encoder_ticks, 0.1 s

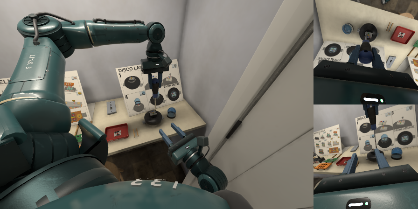R joints 6 9 -50 119 36 -28 -22, 345 154 140, 41 91 0, 91 -41 0, 50. L joints 128 53 -120 96 112 -89 89, 465 296 242, 0 0 -100, -78 62 0, 33. Torso joints 406. Base. Head 33 40. Camera 100 47 494, 64 42 -64, 55 -83 0
2116,2145,1481,3404,2453,1728,1802,50,3505,2646,677,3144,3325,1037,3061,33,406,0,0,2048,2428,2504

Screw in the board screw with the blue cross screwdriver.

2116,2146,1481,3404,2453,1728,1802,50,3521,2639,651,3144,3336,1051,3300,0,407,0,0,2048,2428,2504
